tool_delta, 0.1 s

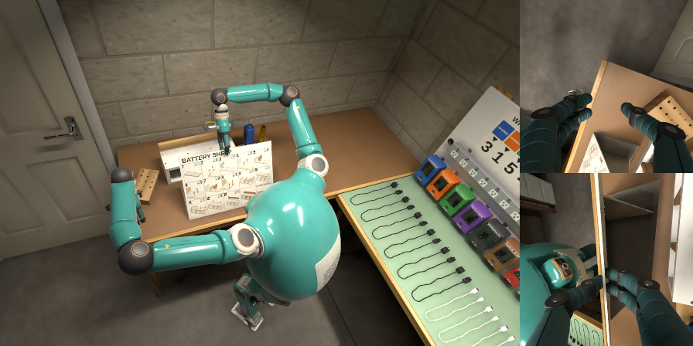R -29 976 916, 17 87 -45, -31 49 82, 0, tips 0 -9 144, 12 4 146, -12 4 145. L -351 1061 619, 0 100 0, -61 0 79, 40, tips 0 29 145, 12 -28 147, -12 -28 147. Base. Camera 1234, 9 77 64, 99 -12 0

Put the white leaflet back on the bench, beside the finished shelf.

R500502501500500500501t500499500i500501500m500501500 L500500500500500500499t500500500i500500500m500500500 B500500500
